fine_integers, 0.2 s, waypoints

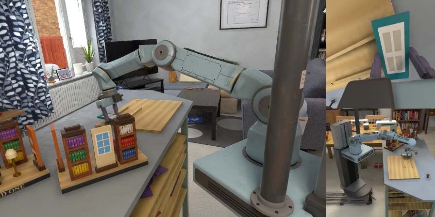R 657 271 49, -22 -10 -97, -46 89 2, 54. Camera -281 599 393, 80 -50 -32, -54 -84 -4
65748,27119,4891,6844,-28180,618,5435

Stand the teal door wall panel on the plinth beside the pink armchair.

64591,27417,6700,7981,-28305,-846,5020
